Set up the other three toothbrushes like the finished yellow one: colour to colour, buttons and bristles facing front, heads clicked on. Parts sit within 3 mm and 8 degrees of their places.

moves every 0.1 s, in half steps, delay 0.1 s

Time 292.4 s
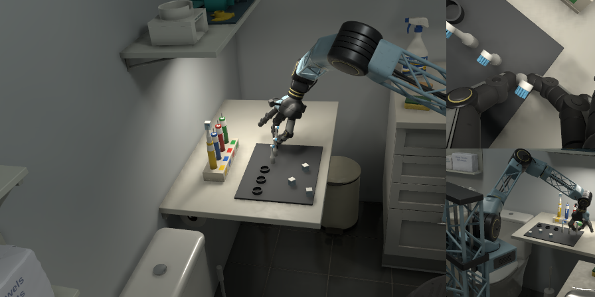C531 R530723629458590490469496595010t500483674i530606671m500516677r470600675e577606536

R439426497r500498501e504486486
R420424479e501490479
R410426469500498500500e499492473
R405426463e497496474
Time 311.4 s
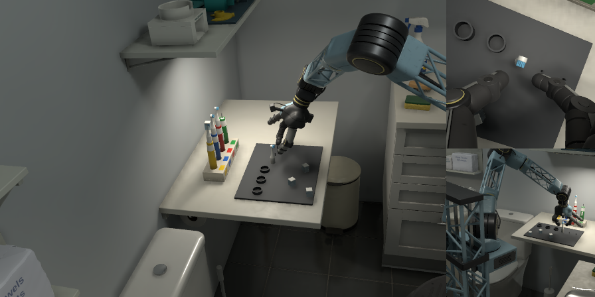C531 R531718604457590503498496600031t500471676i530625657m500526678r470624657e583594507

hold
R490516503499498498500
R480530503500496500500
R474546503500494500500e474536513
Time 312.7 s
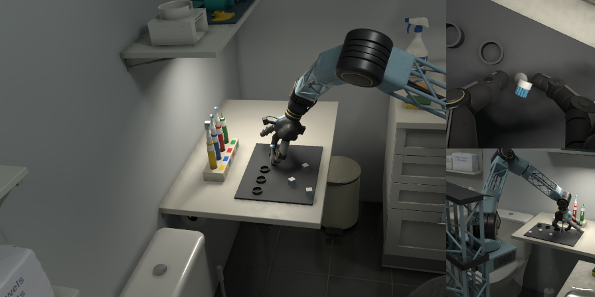C531 R524730604457591501494496600031t500472676i530625657m500526678r470624657e576603511

Rt500505500m500496500
Rt500505500m500496500
Rt500505500m500496500
Rt500505500m500496500
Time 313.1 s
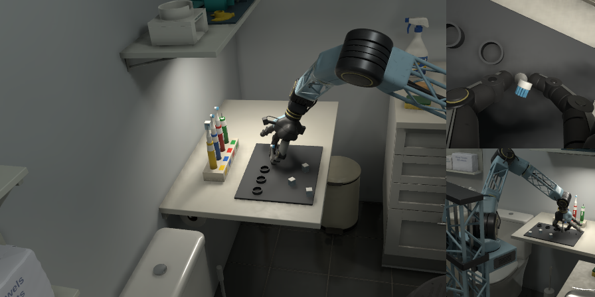C531 R524730604457590501494496600020t500478676i530625657m500521678r470624657e576603511

Rt500505500m500496500
Rt500505500m500496500
Rt500504499i500499501m500493498
Rt500514494i500495504m500478490r500494505
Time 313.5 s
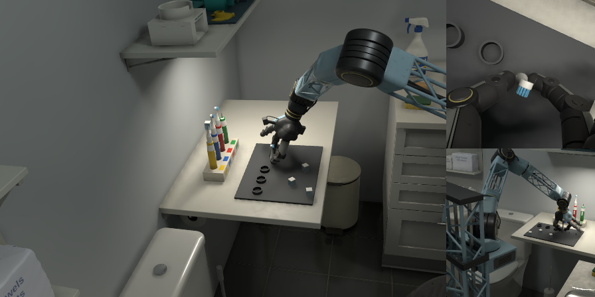C531 R524730604457590501494496600014t500482676i530625657m500519678r470624657e576603511

Rt500523488i500493506m500464480r500493506
Rt500526486i500493506m500461477r500493506
Rt500526487i500492506m500461478r500492506
Ri500492506r500492506
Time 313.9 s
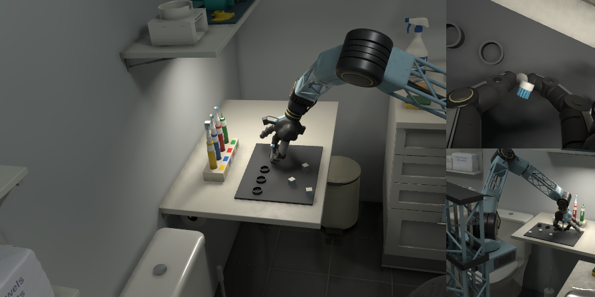C531 R524730604457590501494496600010t500484675i530618662m500517677r470618663e576603511

Ri500492506r500492506
Ri500492505r500492505
R501496502i500492505r500492505
R501478502i500492505r500492505
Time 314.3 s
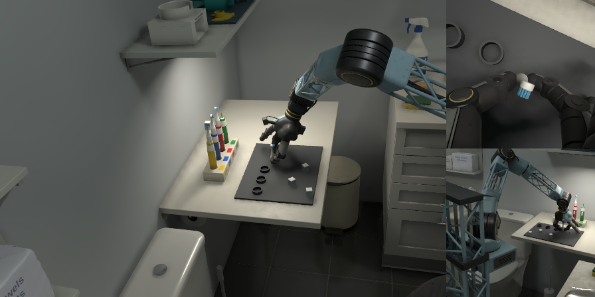C531 R524730604457590501494496600009t500484675i530609669m500517677r470608670e576603511

R500458503i500492504r500492505e513482490
R489446511e511484494
R471448525e505494506
R450440547i500495502m500460478r500499500e499502524
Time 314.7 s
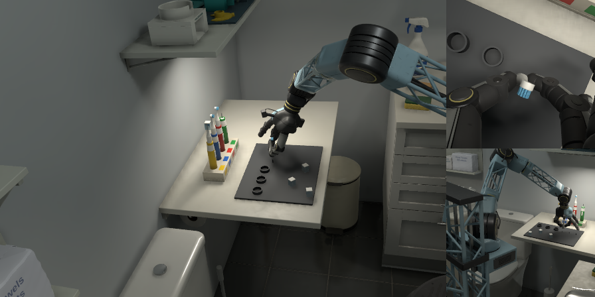C531 R522721606457590501494496600009t500484675i530599674m500517677r470600675e578600509

R437430562e494510538
R431424570e490516549
R427426573500498500500i500498501r500498501e488522556
R425428572e490524561
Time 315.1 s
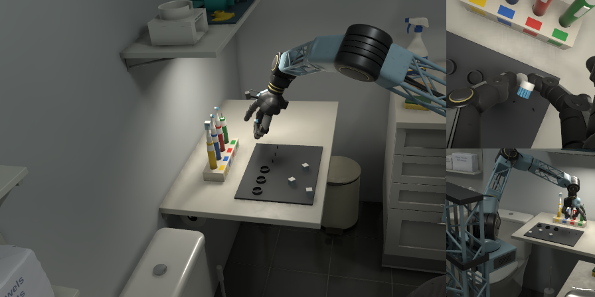C531 R509707619458591501493496600009t500484675i530596676m500517677r470599675e577602516

R426428571e492526565
R432432566e494528566
R437438560501498504500e496528567
R450454547
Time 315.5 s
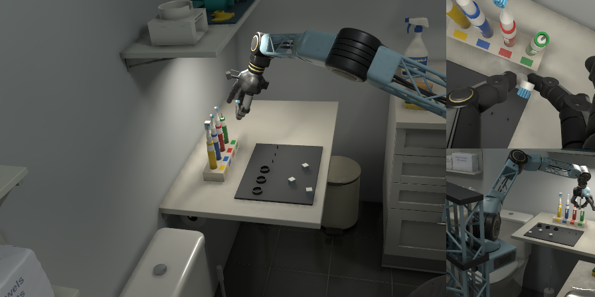C531 R494692633459591500493496600009t500484675i530595676m500517677r470597676e575608530

R465468533
R484482515
hold
hold
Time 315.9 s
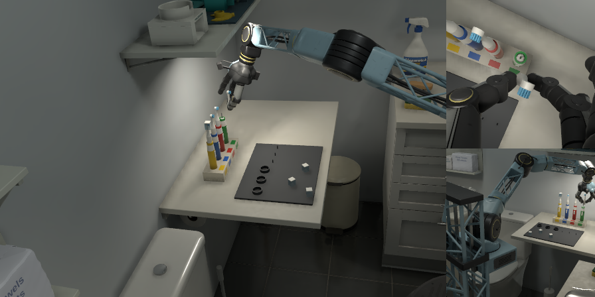C531 R488686639458591500492496600009t500484675i530595676m500517677r470597676e575612540

R499500498
R497500500
R482500499503500500500
R466502496
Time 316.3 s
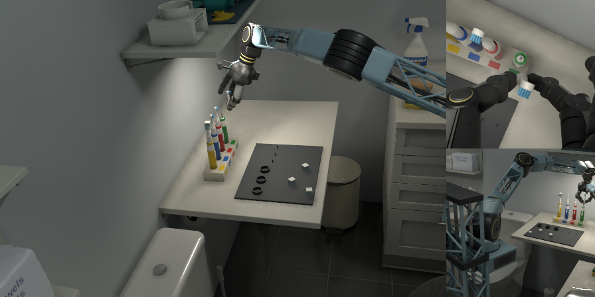C531 R487686639457590500492496600009t500484675i530595676m500517677r470597676e575612539

R457506493503500500500
R459508497504502502500
R474514500
R490520500
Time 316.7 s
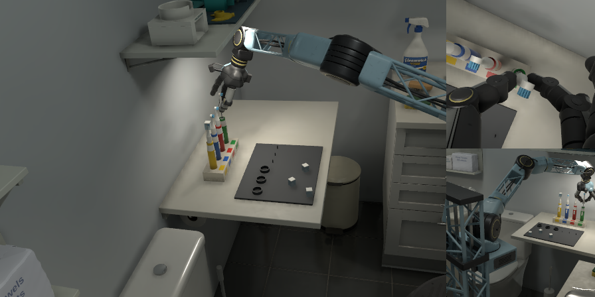C531 R479688638457590503493493599009t500484675i530595676m500517677r470597676e573616541

R500514500500500500500
hold
hold
hold
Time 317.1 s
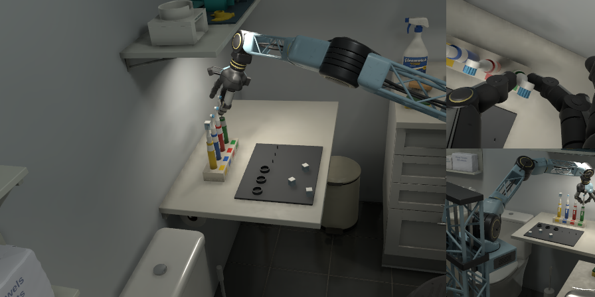C531 R478690638457590503493493599009t500484675i530595676m500517677r470597676e572617541

R500506500
R500510500e495510497
R500514500
R500518500
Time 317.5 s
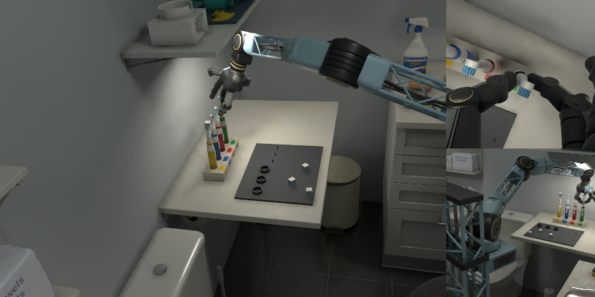C531 R478691638457590503493493599009t500484675i530595676m500517677r470597676e572618540

R500522500
R500526500
R497526500
R500524500
